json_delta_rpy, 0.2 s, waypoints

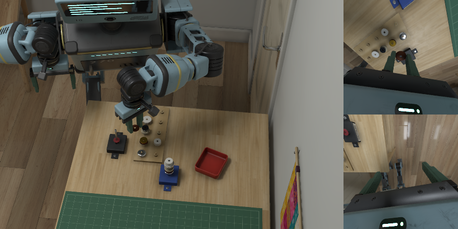R 379 -207 176, 0 0 -100, 0 -100 0, 110. L 543 41 126, 0 0 -100, 52 -85 0, 28. Base. Camera 1732 -6 1560, -65 9 -76, 13 99 1

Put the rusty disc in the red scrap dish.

{"left": {"position": {"x": 18.8, "y": 46.6, "z": -0.7}, "rotation": {"roll": 0.1, "pitch": 0.3, "yaw": 0.0}, "grip": 0.00}, "base": {"forward": 0.1, "left": -0.1, "turn_left": 0.0}}
